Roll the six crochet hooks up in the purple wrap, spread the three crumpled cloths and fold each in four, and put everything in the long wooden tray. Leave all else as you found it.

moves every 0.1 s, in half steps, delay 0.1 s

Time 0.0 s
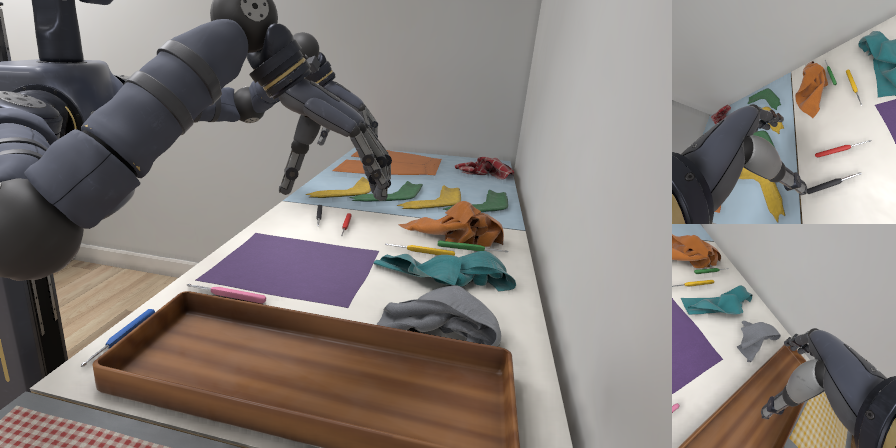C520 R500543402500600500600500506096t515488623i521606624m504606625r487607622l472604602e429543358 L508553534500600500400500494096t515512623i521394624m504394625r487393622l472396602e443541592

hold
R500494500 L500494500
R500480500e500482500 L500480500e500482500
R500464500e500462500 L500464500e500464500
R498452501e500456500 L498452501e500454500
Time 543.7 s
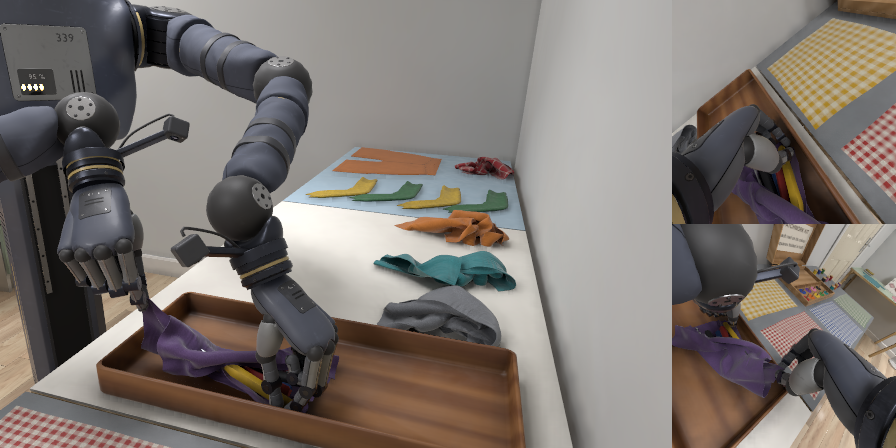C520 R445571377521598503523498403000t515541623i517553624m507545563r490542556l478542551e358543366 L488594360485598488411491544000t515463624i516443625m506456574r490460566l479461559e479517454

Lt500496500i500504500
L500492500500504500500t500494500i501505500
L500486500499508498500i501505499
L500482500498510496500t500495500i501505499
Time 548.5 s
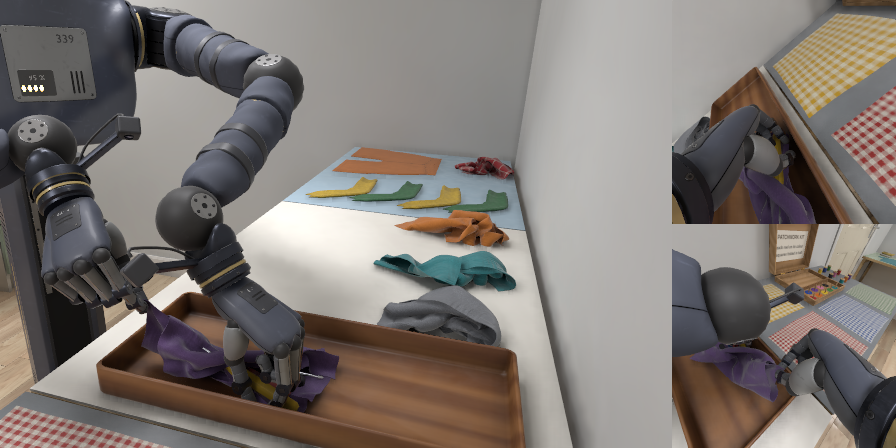C520 R445573377546588510523499403000t515541623i517553624m507545563r490542556l478542551e344548366 L482595363498600491408502538001t516465623i517443624m506456571r490460563l479461557e476516450

Lt500498500m500500497
Lt500498500m500500497r500500497
Li500501500m500500497r500499497l500500498
Lt500498500i500501500m500500497l500500498
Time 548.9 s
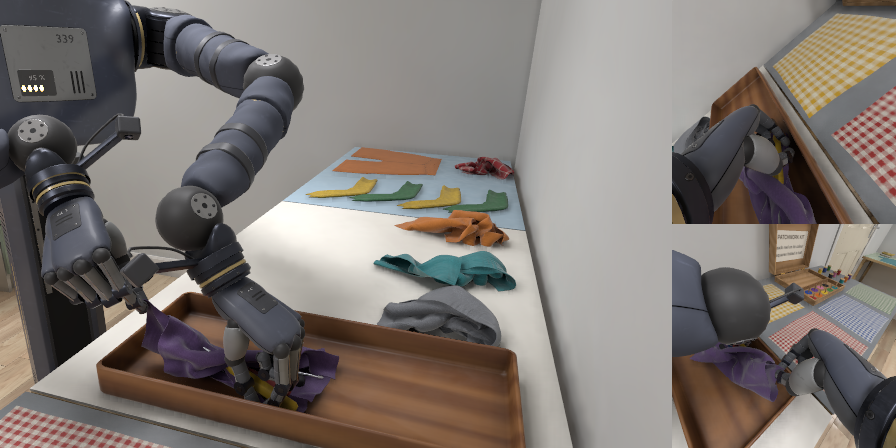C520 R445573377546588510523499403000t515541623i517553624m507545563r490542556l478542551e344548366 L482595363498600491408502538000t516463623i517445623m507456568r490459560l479460554e476516450

Li500501500m500500497r500499497l500499498
Lt500498500i500501500m500500497l500499498
Lt500498500i500502500r500499498
Lt500498500m500499498l500499499
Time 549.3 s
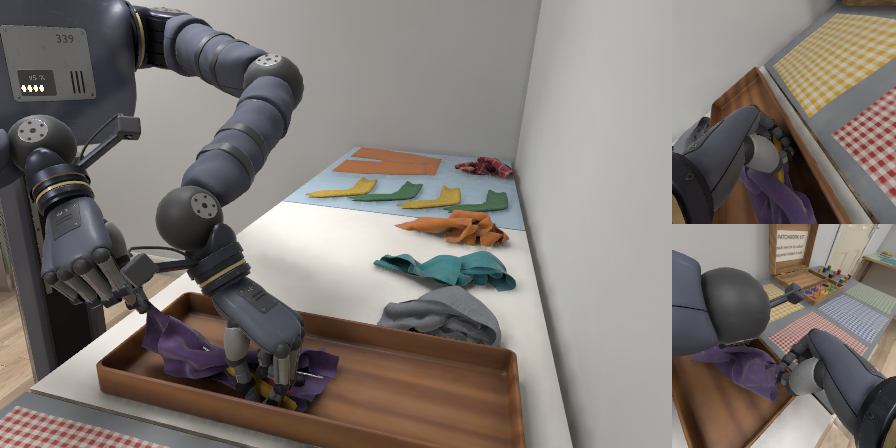C520 R445573377546588510523499403000t515541623i517553624m507545563r490542556l478542551e344548366 L482595363498600491408502538000t516461623i517447623m507456564r490458557l478459552e476516450

Lt500497499i500502500r500499499
L500494500500504500500t500497499i501503499
L500484500498510501500t500496499i501504499r500499499
L503478501497512503500
L504478500495512504500t500495498i500505498
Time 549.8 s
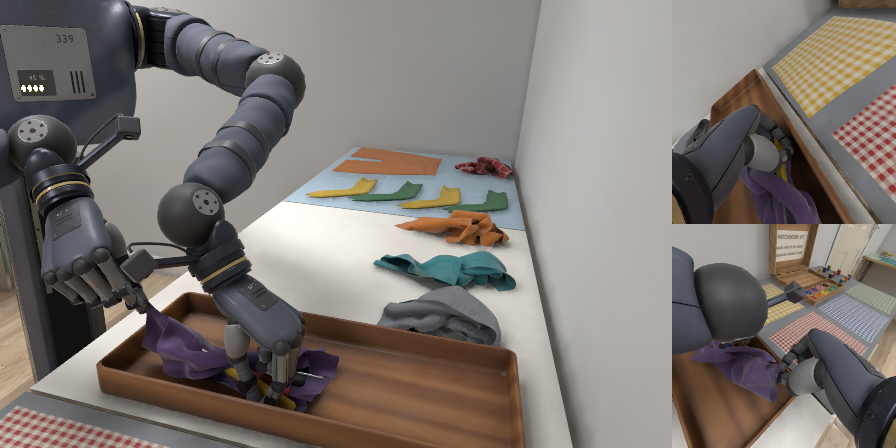C520 R445573377546588510523499403000t515541623i517553624m507545563r490542556l478542551e344548366 L482593363497600490409501542000t516460623i517448623m507455563r490457556l478458551e478515452

L504482500495512504500t499504502i499495502m500501505r500502504l501502504
L502482499497512503500t499500502i499498502m500501511r500503510l501503508
L502486499499508503500t499500502
Lt500496501i500503501
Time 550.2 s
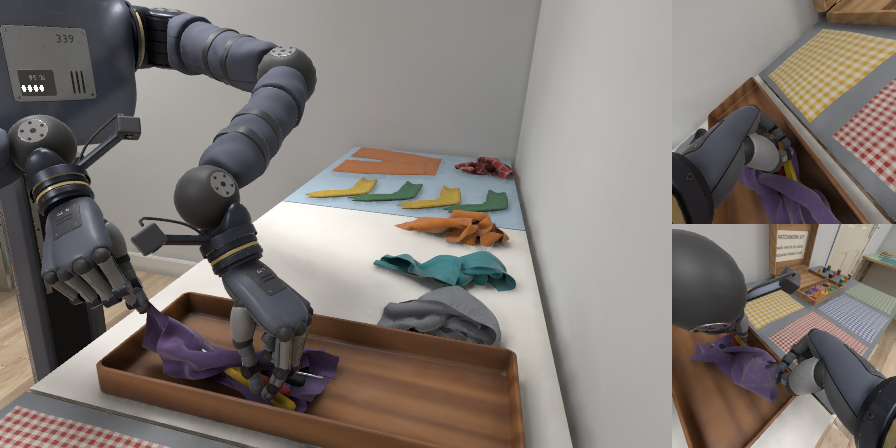C520 R445573377546588510523499403000t515541623i517553624m507545563r490542556l478542551e344548366 L483589363494599488413500550000t515462624i516445625m507456571r490460562l479461557e482513455

Lt500497500i500504500
Lt500492498i501507498m499500500
Lt501485494i502515494m500500497r500500497l500500498
Lt502482493i503517493l501500497
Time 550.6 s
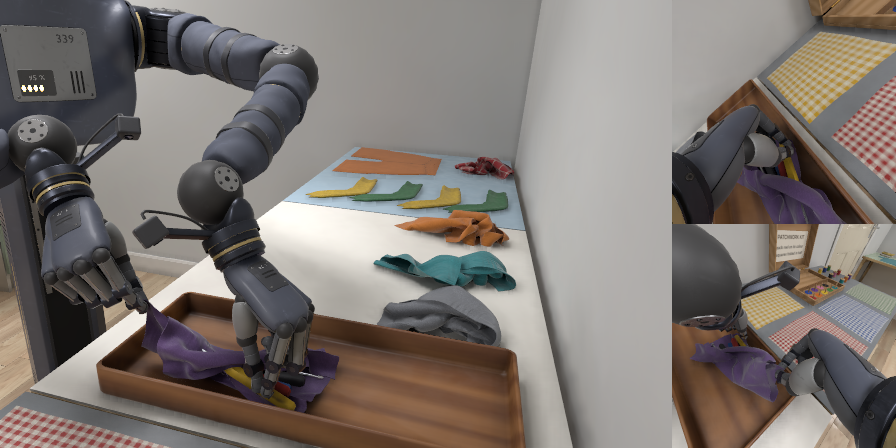C520 R445573377546588510523499403000t515541623i517553624m507545563r490542556l478542551e344548366 L483589363493599488414500551000t515458625i516448626m506456573r490460565l479461559e482513455

L504500498500498500500t501492497i501507497m500500497r500500497
L512504493504492498500t501496499i501504499m500500497r500500497l501499497
L518508486505488498500m500500497r500500497
L516508486505486496500i501504499m500500497r500499498
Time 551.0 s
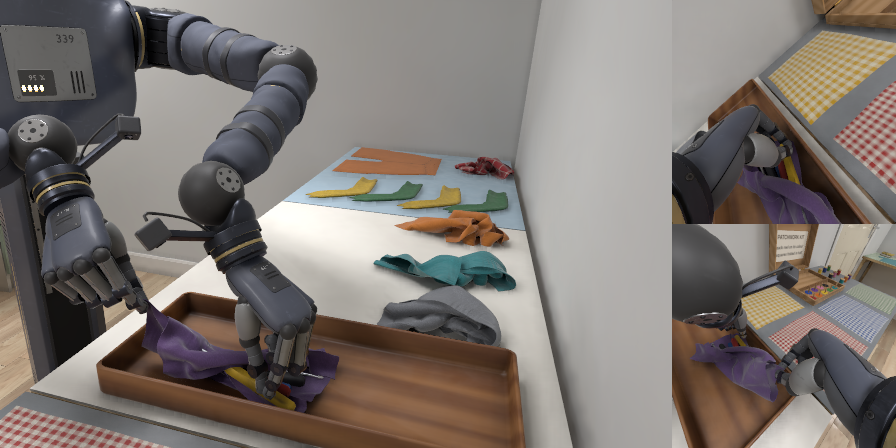C520 R445573377546588510523499403000t515541623i517553624m507545563r490542556l478542551e344548366 L485589362494599490412500547000t515458624i517447626m506456570r490460562l479461556e479514452

L510508493505488496500l500499499
L504512498
L500512500t501496498
L500510500
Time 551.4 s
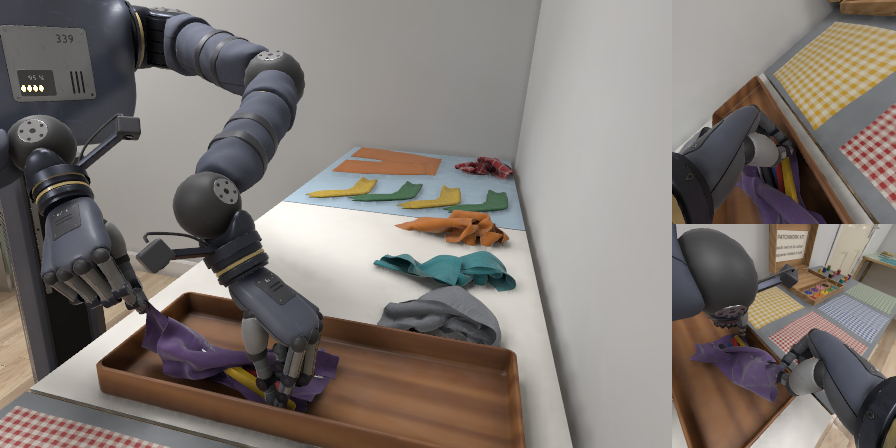C520 R445573377546588510523499403000t515541623i517553624m507545563r490542556l478542551e344548366 L487592360496600492409500541000t515458625i517447626m506456567r490459560l479459554e476516450

L500506500t500496498l500500501
L501504502m500500501
hold
L502500505
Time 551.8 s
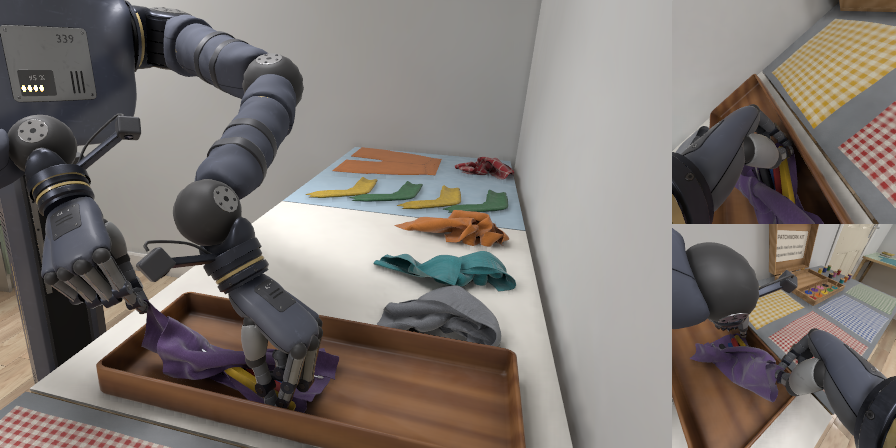C520 R445573377546588510523499403000t515541623i517553624m507545563r490542556l478542551e344548366 L487593360497600492409500541000t515459624i517447626m506456568r490459560l479459555e476516450

L501498508i501503499
L502498510
L503500512
L505500515t500496499
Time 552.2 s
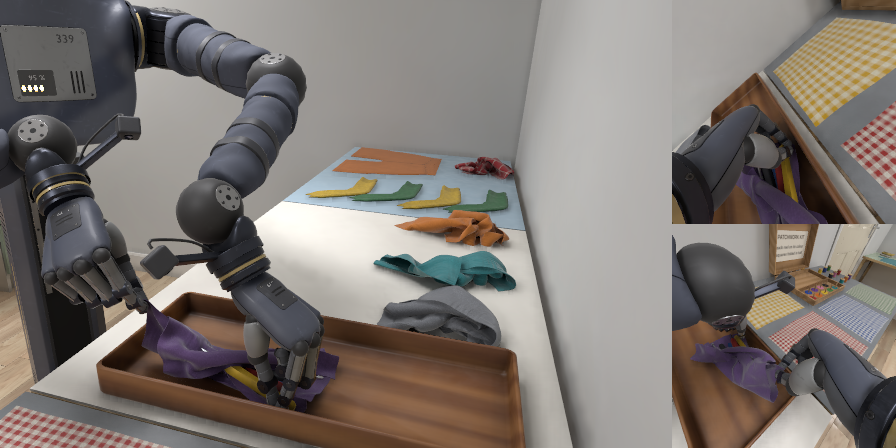C520 R445573377546588510523499403000t515541623i517553624m507545563r490542556l478542551e344548366 L487593362497600492409500541000t515458624i518447626m506456568r490459560l479459555e478516452

L505498517
L505498517
L506500519
L504500520t501495498i500505498
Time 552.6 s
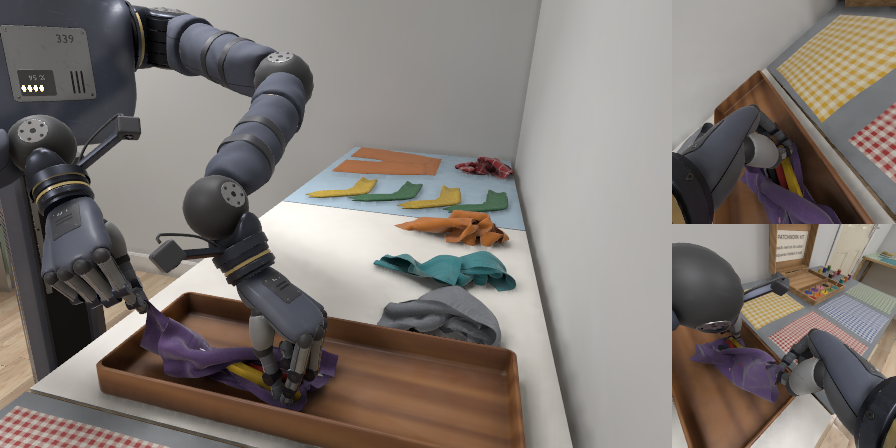C520 R445573377546588510523499403000t515541623i517553624m507545563r490542556l478542551e344548366 L488593366497600492409500541000t515458624i518447626m506456568r490459560l479459555e481515455

L505494515500504500500t501494498i501506498r500500501e515486513
L504478505498514501500t500498499i500503499m500500502r500500502l500501501
L505468496499524503500t500504500i499497500m500500505l501502503
L506466493499528503500t500506500i498495500m500500505r500500502l500501504
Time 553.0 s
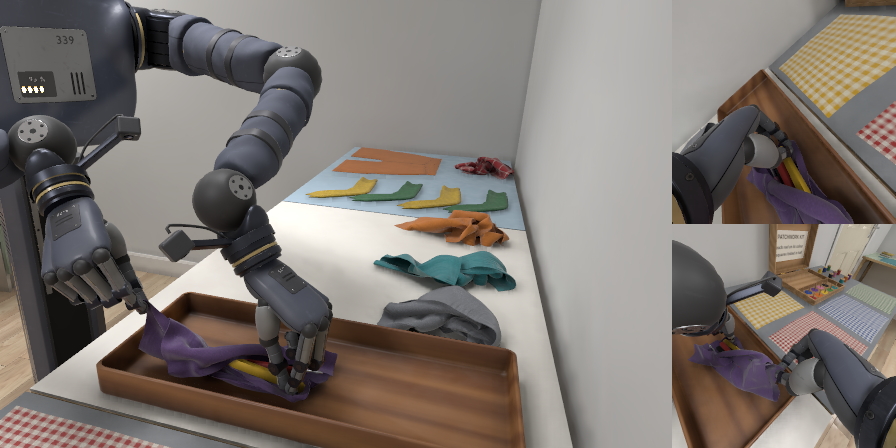C520 R445573377546588510523499403000t515541623i517553624m507545563r490542556l478542551e344549365 L489589367495600492413500550000t515459624i517447626m506456570r490459562l479460556e485512459

L507472495498530501500t500506500i499494500m500500504r500500502l501501503
L509476496498532501500i499496500r500500502l500500502
L510480498500534500500i499497500r500500502
L510482498500536500500r500500502e513482519
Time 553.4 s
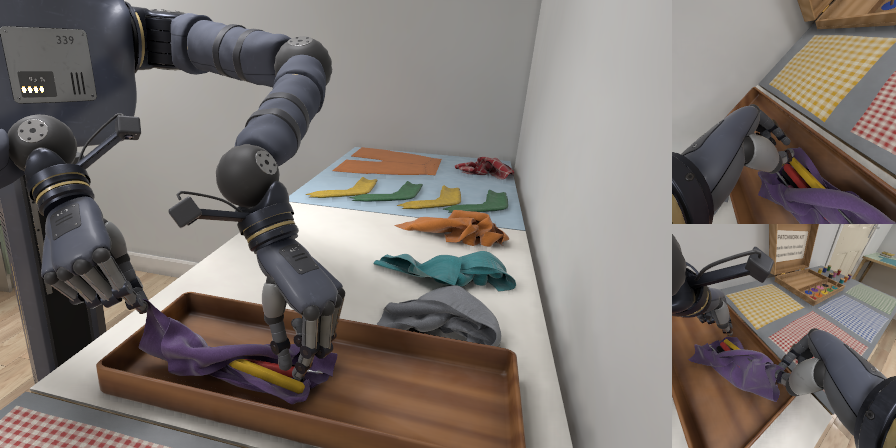C520 R445573377546588510523499403000t515541623i517553624m507545563r490542556l478542551e344549365 L491584367493599492426500567001t515465624i516442626m506456574r490459564l479461559e488509463

L513484499500536500500t500502501
L514484498500536500500i500499500
L515486500500536500500t501502500i500498500
L515486500500536500500
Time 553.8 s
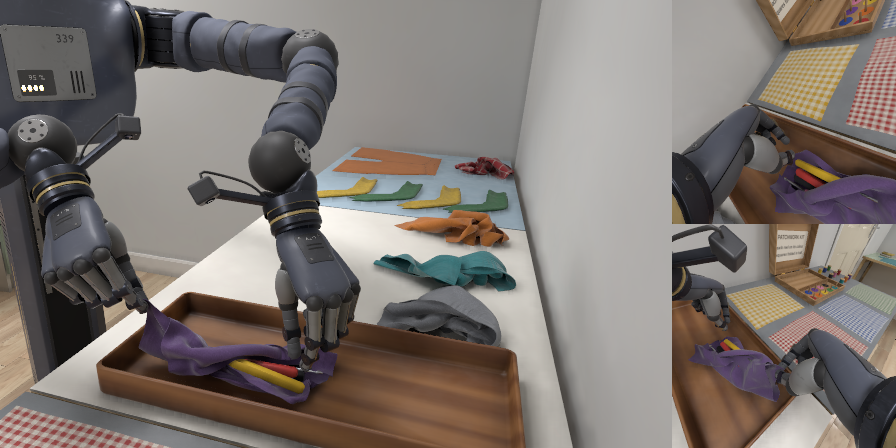C520 R445573377546588510523499403000t515541623i517553624m507545563r490542556l478542551e344548366 L494581366491599495447500585004t514467625i516441626m506456574r490459566l479461560e490506467

L518488501500536500500t500502500i499497500
L518490501500536500500
L519490503500536500500t500502500i500498500
L521492502500536500500
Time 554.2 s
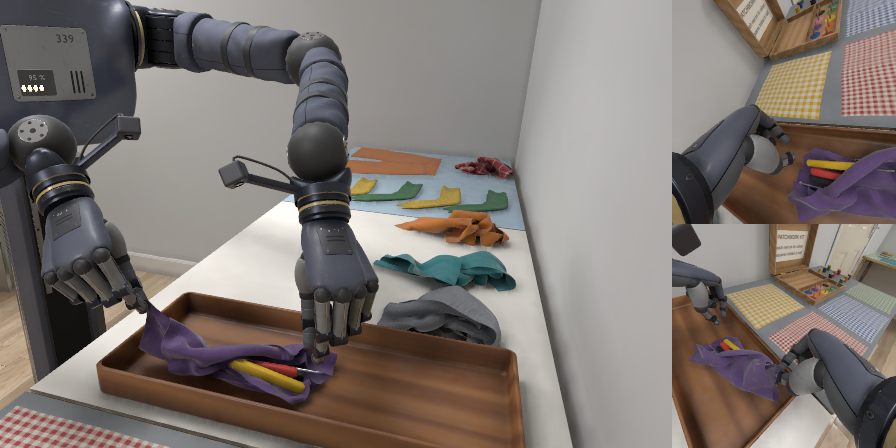C520 R445573377546588510523499403000t515541623i517553624m507545563r490542556l478542551e344548366 L498578366490599497475500597007t515469625i515438626m506456574r490459566l479461560e491509468

L521496504500536500500t500502500i500498500
L522496506500538500500
L520498506500532500500
L511500504499516498500
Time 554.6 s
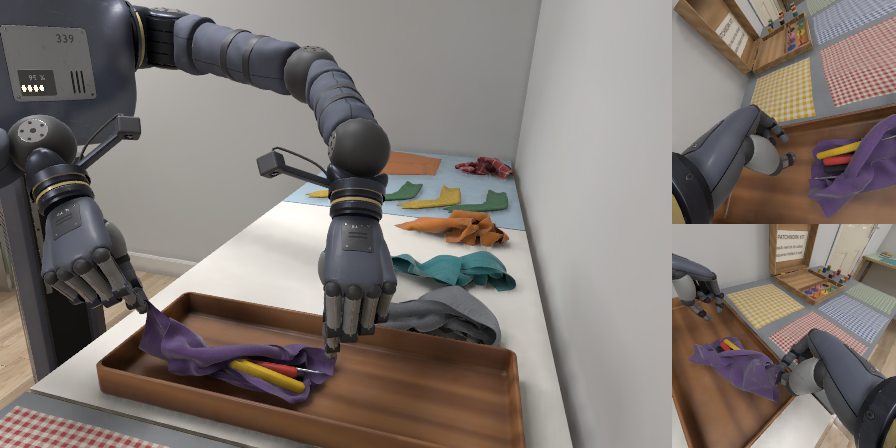C520 R445573377546588510523499403000t515541623i517553624m507545563r490542556l478542551e344548366 L503577368489599500500500600009t515470625i515436626m506456574r490459566l479461560e489515467

hold
hold
hold
L495500498502502499500t500499500i500501500
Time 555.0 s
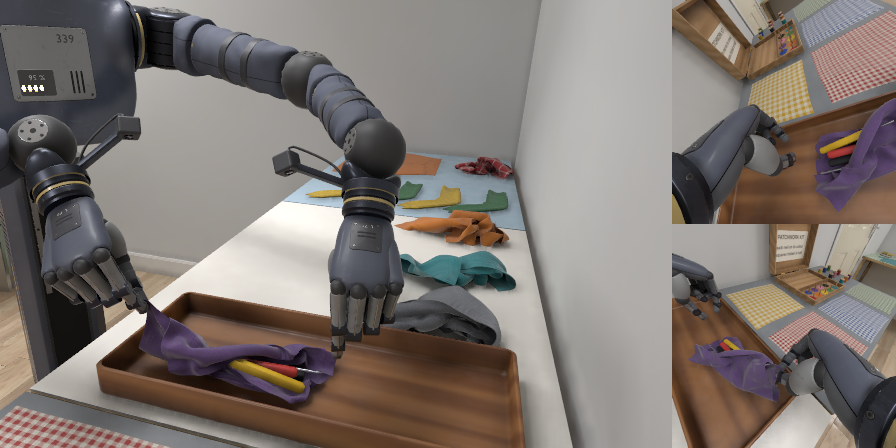C520 R445573377546588510523499403000t515541623i517553624m507545563r490542556l478542551e344548366 L503577368490599500502500600009t515470625i515436626m506456574r490459566l479461560e489515467

L469506494508502499500
L440514487516500497500t500498500e486482473
L433518486520500496500t500499500e479480463
L440516487520500496500t500499500i500501500e475486458
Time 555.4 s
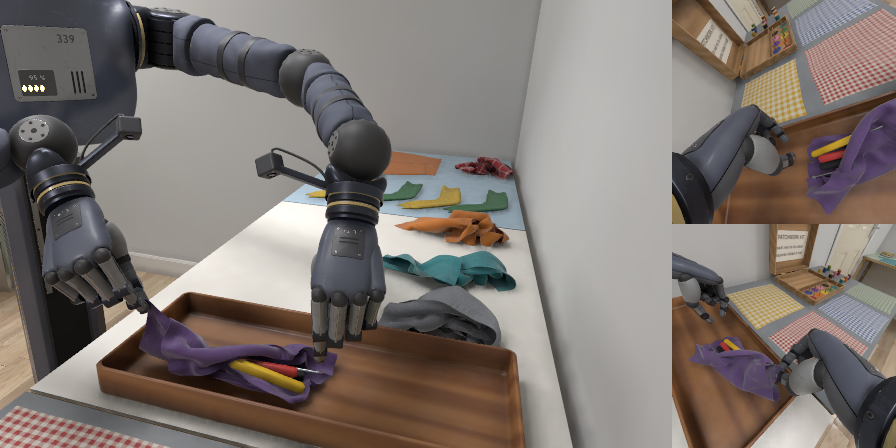C520 R445573377546588510523499403000t515541623i517553624m507545563r490542556l478542551e344548366 L493580366491599510503490599007t515469625i516437626m506456574r490459566l479461560e486512461

L457520491520500496500t500495499i500506499m500500499r500500499l500500499
L473520494518500496500t500499500i500501500m500501500r500501500l501500500
L485522496511500500500
L493526499504500500500l500500501
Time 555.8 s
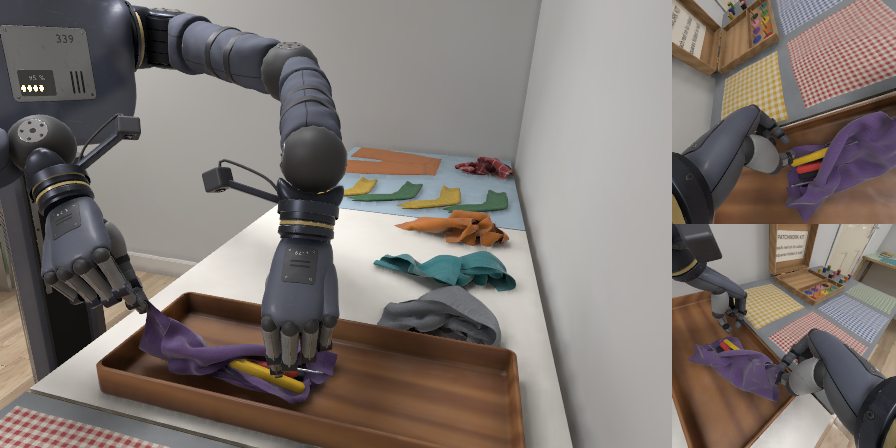C520 R445573377546588510523499403000t515541623i517553624m507545563r490542556l478542551e344548366 L486583365494597522502478598003t515467624i516440625m506457574r490460565l479461559e481512454

L496526502
L498524501
L500520500
L500516500
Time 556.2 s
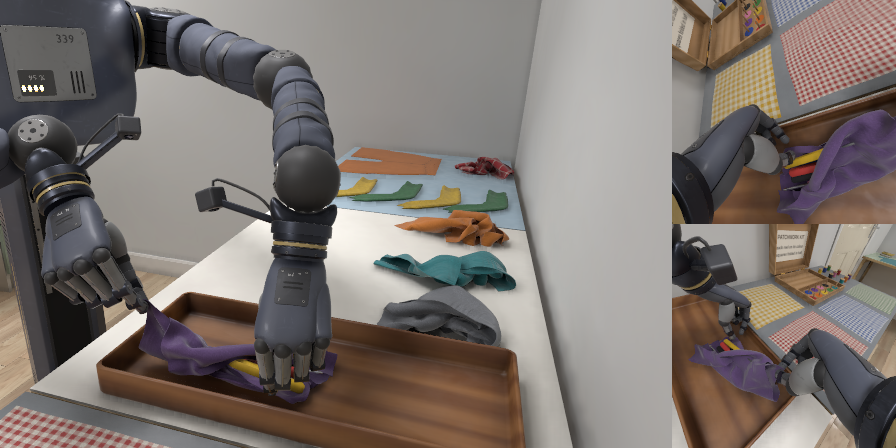C520 R445573377546588510523499403000t515541623i517553624m507545563r490542556l478542551e344548366 L485589365493597523502477597005t515468625i516439625m506457575r490460566l479461560e479516453

L500514500
L500512500
L500510500
L500508500t500499500i500501500
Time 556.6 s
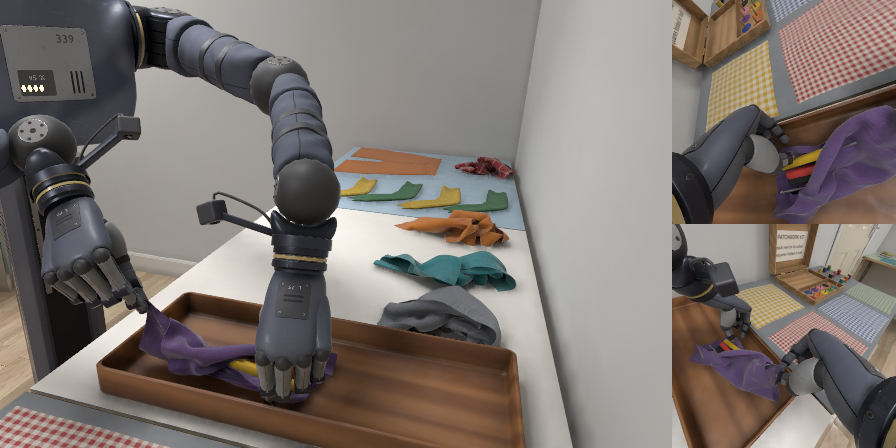C520 R445573377546588510523499403000t515541623i517553624m507545563r490542556l478542551e344548366 L486592365493597523502477597005t515468625i516439625m506457575r490460566l479461560e478518452

L499504503t500494499i500504499m500500499l500500499
Lt501490497i501509497m500500497r500500498l501500497
L500500504t501486495i502513495r500500497
L501498506t501486495i502513495m500500497
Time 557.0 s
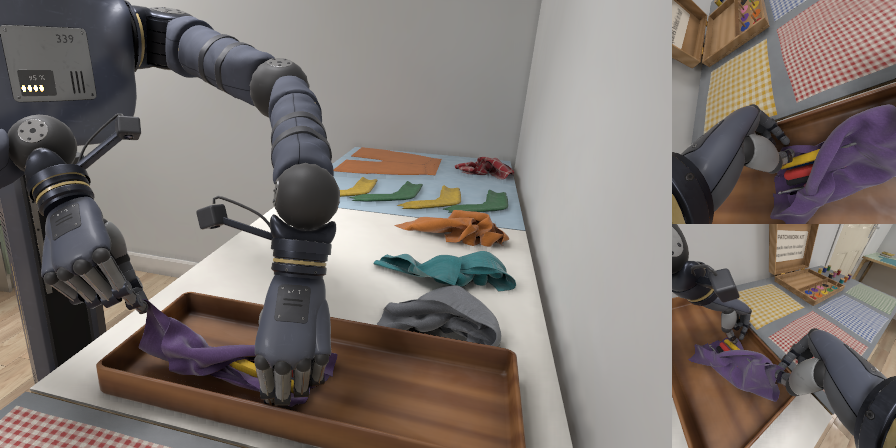C520 R445573377546588510523499403000t515541623i517553624m507545563r490542556l478542551e344548366 L485593365493597523502477597000t516459622i517447623m506457572r491460564l479461558e479518453

Lm500500497r500500497l501500497
Lm500500497r500500497
Lm500500497
Lt499502502i499497502m500500505r499499505l499500504
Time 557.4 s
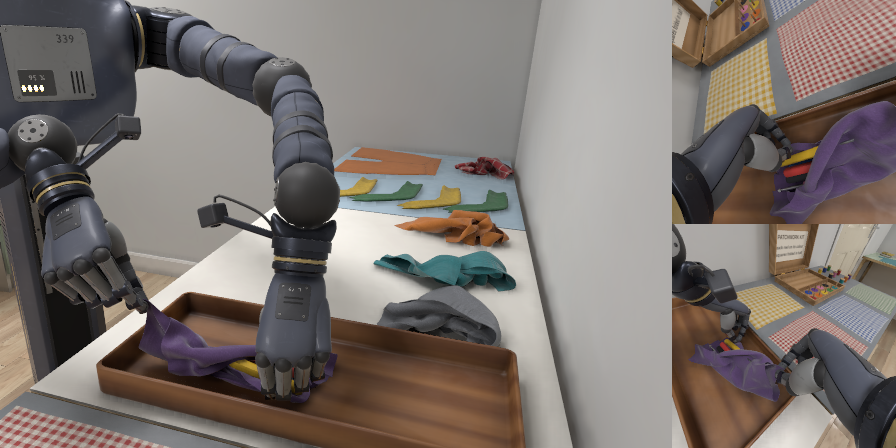C520 R445573377546588510523499403000t515541623i517553624m507545563r490542556l478542551e344548366 L485593366493597523502477597000t515458622i517448623m506457569r491460561l480461555e479518454

L501494502496500500500t500502502
L499486503494500501500t500501502i500498502
L502482504494500501500t500498501i500502501r500500501
L501484502491500500500t500496501i500503501
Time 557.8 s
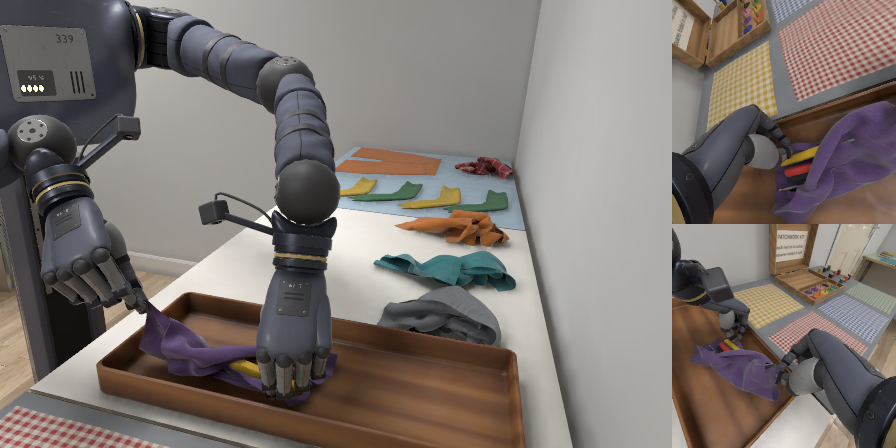C520 R445573377546588510523499403000t515541623i517553624m507545563r490542556l478542551e344548366 L485591366493598520502480598000t515460624i516444625m507457574r490460566l478461559e482516456

L501486502491500500500t500495500i500505500
L501486502494500501500t501496499
L500490500t501493497i502509497m500500499r500500499l501500499e505490507
Lt501496498i501505498m500500497r500500498l501500498e501492502
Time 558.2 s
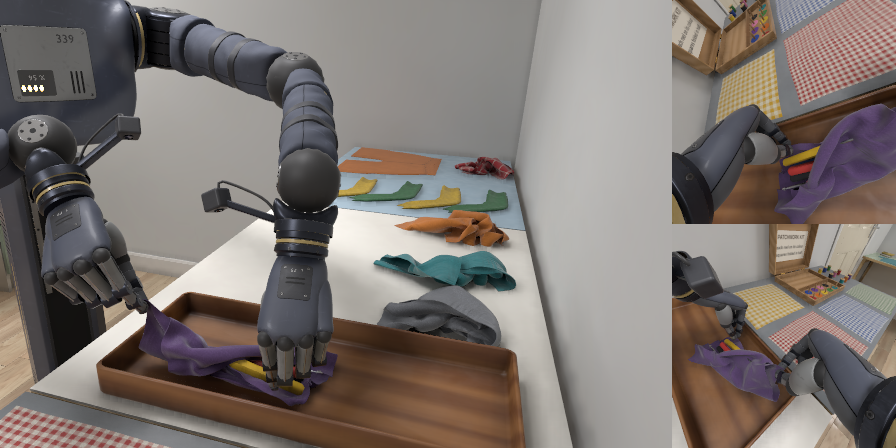C520 R445573377546588510523499403000t515541623i517553624m507545563r490542556l478542551e344548366 L486588366493599514502486599000t515458625i516447626m506457574r490460566l478461559e484515459

Lt501495498i501506498
Lt501494498m500500497r500500497l500499498
Li501506498m500500497l500499498
L497494503497498503500m500500498
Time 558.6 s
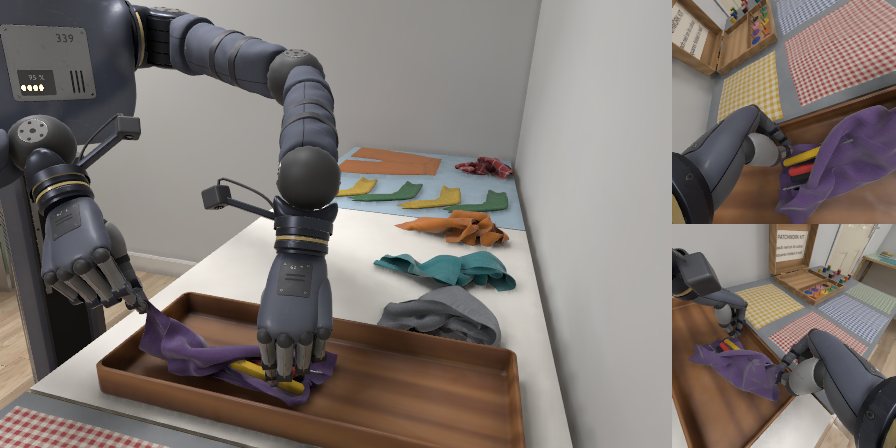C520 R445573377546588510523499403000t515541623i517553624m507545563r490542556l478542551e344548366 L486588366493599514502486599000t515458625i516447626m507457571r490460563l479460557e484514459

L487476510495490509500t500499499i500502499m500500501r500500501l500500501
L480462515493484514500t500505500i499496500m500500504r500500502
L477462517492482517500t500508500i499493500m500500504
L479472516490482517500t500507500m500500503r500500502l500500502
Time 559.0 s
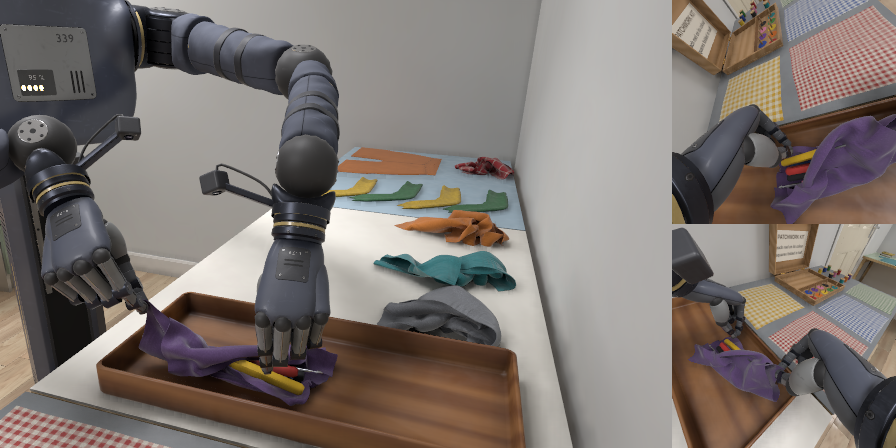C520 R445573377546588510523499403000t515541623i517553624m507545563r490542556l478542551e344548366 L482582368485598509495490599000t515460624i516446626m507457572r490460564l478460557e489511466

L479480516490482517500t500507500i499494500r500500502
L478490514492482517500t500505500i499495500e517490528
L478498514493484514500
L475502513491486515500t500503500i499496500l501501501
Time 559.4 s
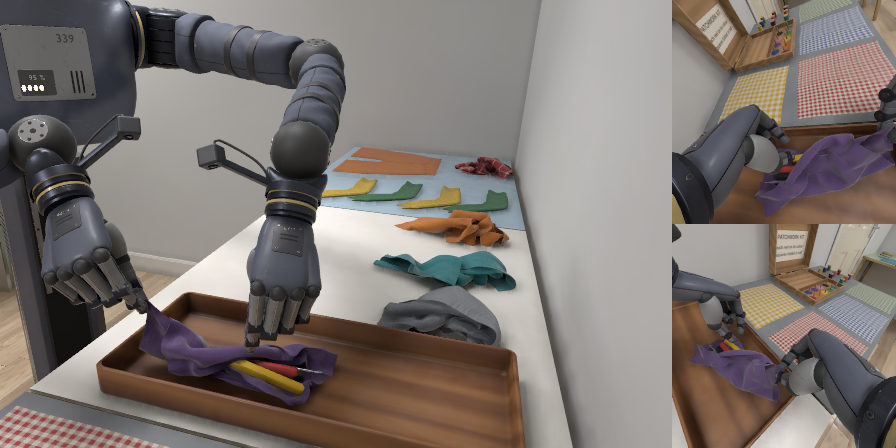C520 R445573377546588510523499403000t515541623i517553624m507545563r490542556l478542551e344549366 L477578371473596500482495598006t515468624i515438626m507457574r490460566l478460559e493509473

L475504513491486515500i500498500
L478508514493486514500t500503500i500497500
L485510511493486514500
L490512507492488512500
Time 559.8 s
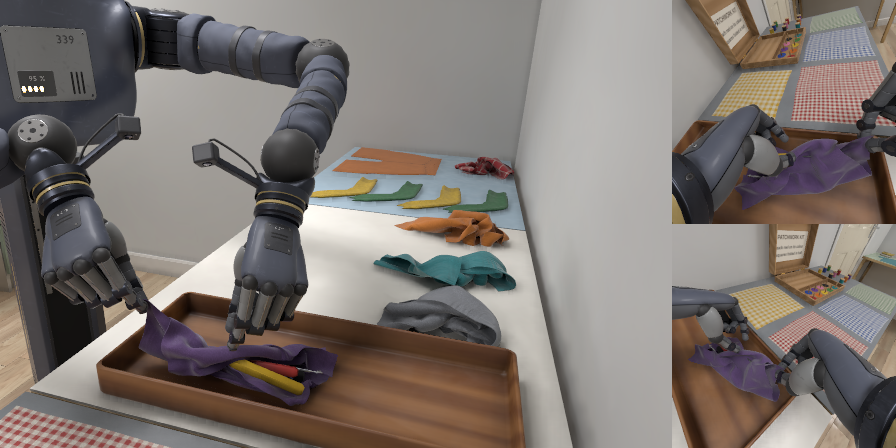C520 R445573377546588510523499403000t515541623i517553624m507545563r490542556l478542551e344549366 L472580374462592489471499596011t515471624i515435626m507457574r490460566l479461560e495511478

L493512503
L498512501
L500514500
L497516499
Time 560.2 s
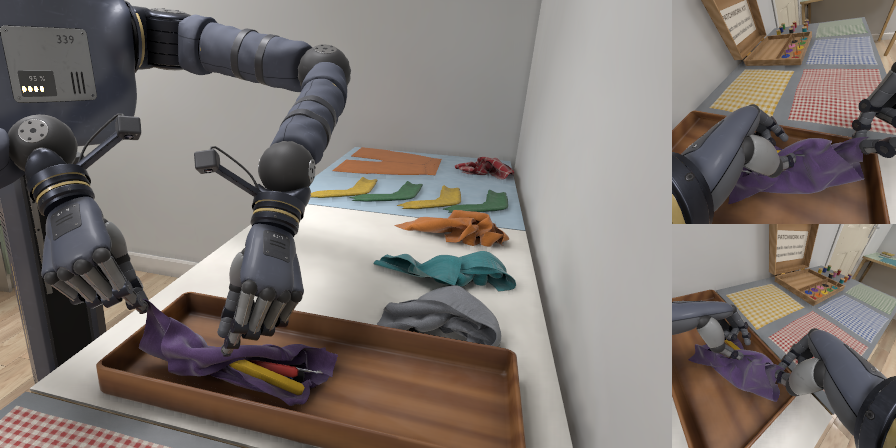C520 R445573377546588510523499403000t515541623i517553624m507545563r490542556l478542551e344549366 L471583374460591486468500595012t515472624i515434626m507457574r490460566l479461560e495513479

L497516499
L500514500
hold
hold
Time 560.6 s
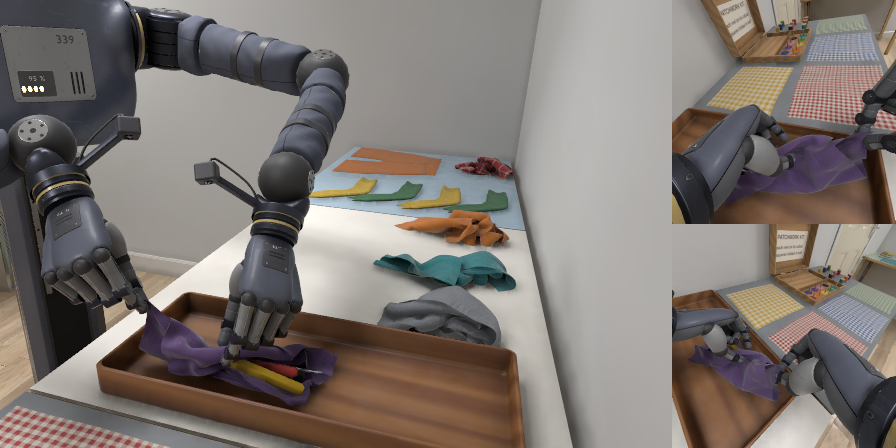C520 R445573377546588510523499403000t515541623i517553624m507545563r490542556l478542551e344549366 L471585374460591487468500595012t515472624i515434626m507457574r490460566l479461560e495515478

Lt501498500i500502500
Lt501495499i500504499m500500499r500500499l500500499
Lt500498500i500502500m499500500r500499500l500499500
Lt500498500i500502500l500499500
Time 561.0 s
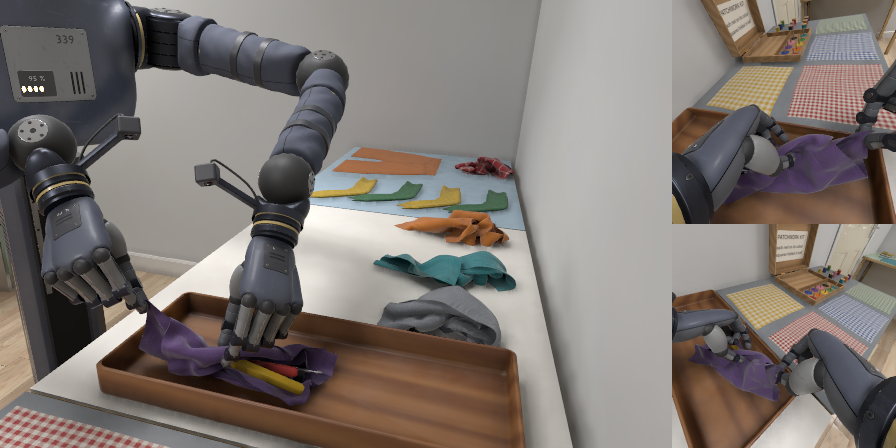C520 R445573377546588510523499403000t515541623i517553624m507545563r490542556l478542551e344549366 L471585374460591486468500595007t515469624i515437625m506457574r490460566l479461559e495515478

Lt500495499i501506499m500500499r500500499l500500499
Lt500501500i500501500m500500501r500501500l500501500
Lt500496499i500505499m500500499r500500499l500500499
Lt500498501i500503501m500500501r500500501l500500501
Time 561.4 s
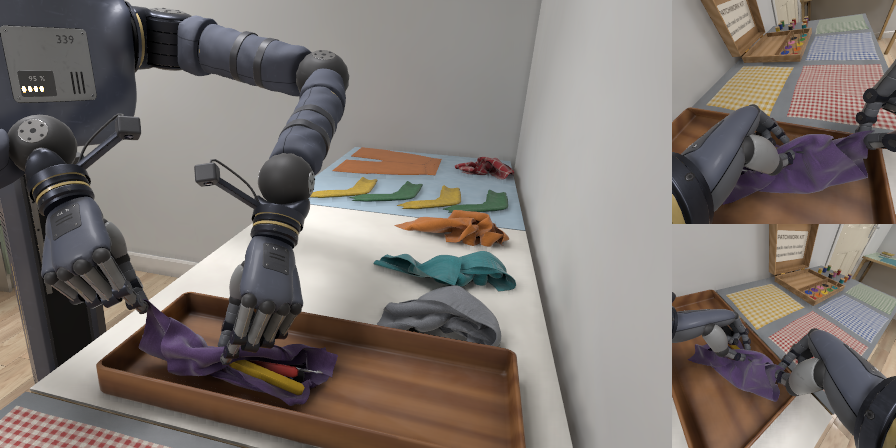C520 R445573377546588510523499403000t515541623i517553624m507545563r490542556l478542551e344549366 L471585374460591486468500595004t515467624i516440625m506457574r490460566l479461559e495515478

hold
Lt500498501i501503501
Lt500495500i501506500
Lt500494500i501507500
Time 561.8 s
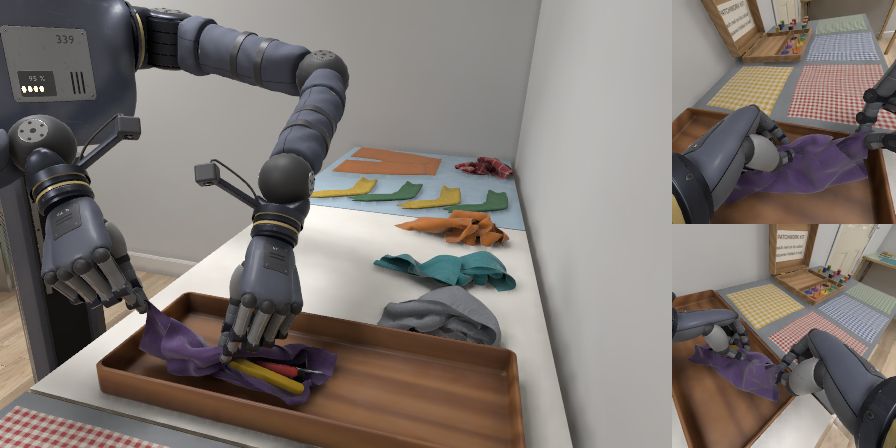C520 R445573377546588510523499403000t515541623i517553624m507545563r490542556l478542551e344549366 L471585374460591486468500595000t515464625i516444626m506457574r490460566l478461560e495515478

Lt500494500i501507499
Lt500495500i501506498
Lt500492499
hold
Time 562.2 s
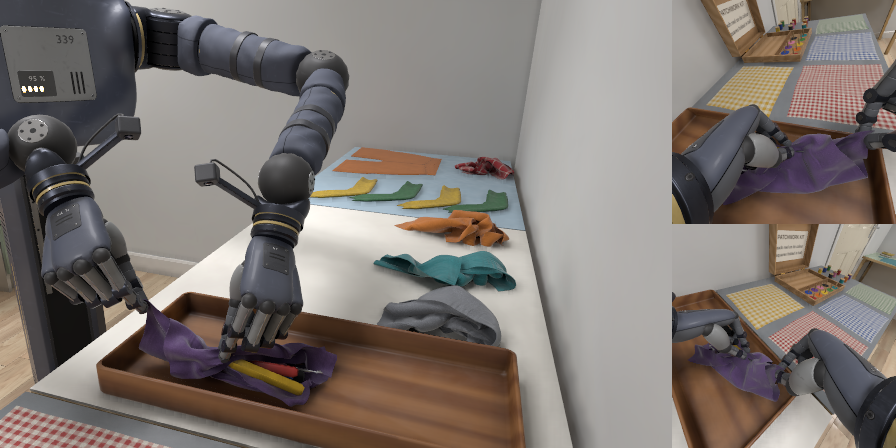C520 R445573377546588510523499403000t515541623i517553624m507545563r490542556l478542551e344549366 L471585374460591486468500595000t515461626i517447626m506457574r490460566l478461560e495515478

Lt500493497r500500499
Lt501489496i502512496m500500497r500500497l501500498
Lt501484494i502517494
Lm500500497r500500497l501500497
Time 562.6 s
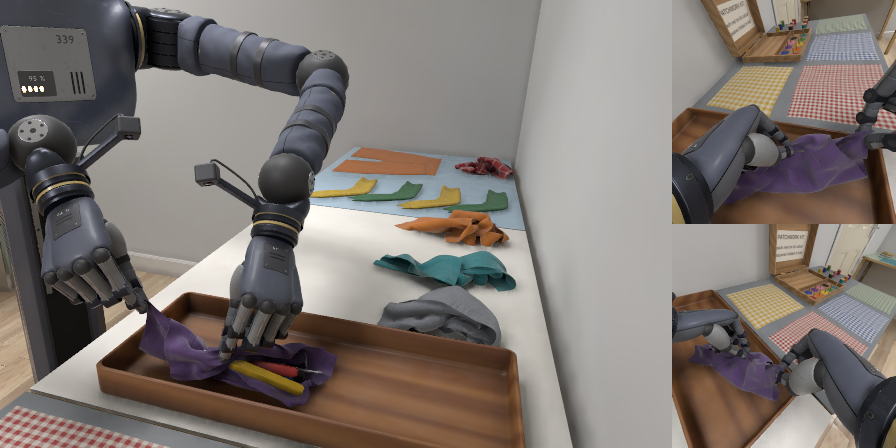C520 R445573377546588510523499403000t515541623i517553624m507545563r490542556l478542551e344549366 L471585374460591486468500595000t515461625i517447626m506457572r490460564l479461558e495515478

Lm500500497r500500497l501500497
Lm500500497r500500497
Lm500500497r500500497l500500498
L501494502m500500497r500500497l500500498
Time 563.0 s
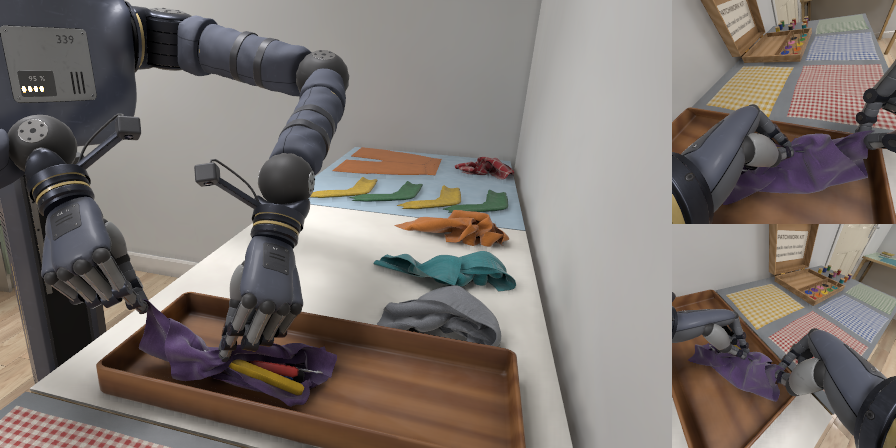C520 R445573377546588510523499403000t515541623i517553624m507545563r490542556l478542551e344549366 L471585374460591486468500595000t515461625i516448626m506457569r490460561l479461555e495515478

L502486504m500500497l500500498
L501480506m500500497r500499497l500499498
L501482508m500500497l500499498e505482507
L504484509
